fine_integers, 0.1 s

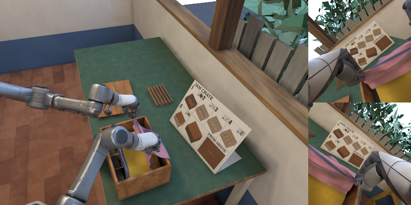R 782 -112 227, 22 0 -98, 98 1 22, 0, tips 15 32 134, 20 46 133, 7 48 68, -11 46 60. L 775 107 231, 22 0 -98, -98 0 -22, 0, tips 16 -37 134, 19 -53 135, 7 -49 68, -11 -47 61. Base. Camera 557 -644 1046, 29 67 -68, 93 -37 2
78208,-11214,22675,20977,21108,2357,0,1548,3177,13398,1964,4634,13260,659,4835,6794,-1078,4612,6033,77530,10742,23060,-21076,21046,-2358,0,1626,-3676,13429,1876,-5256,13482,723,-4857,6767,-1080,-4652,6060,0,0,0

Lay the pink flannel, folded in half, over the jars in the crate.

77394,-11162,22252,20976,21109,2356,0,1948,6874,11798,2576,1743,11323,659,4765,6835,-1076,4579,6055,76679,10698,22639,-21074,21042,-2360,0,2124,-7462,11627,2581,-1665,11253,722,-4860,6809,-1078,-4624,6083,-2,-7,0
